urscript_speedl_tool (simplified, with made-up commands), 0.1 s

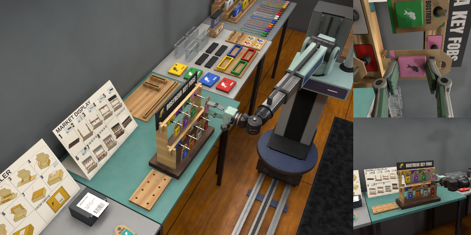R 165 1116 1260, -85 0 52, 0 -100 0, 41. Base. Camera 2148, 0 68 73, 100 0 0

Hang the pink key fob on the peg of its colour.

speedl(in_tool([0.004, 0.001, 0.046, 0.00, 0.00, 0.00]), a=5)
rq_move(162)
set_base([0.000, 0.000, 0.00])
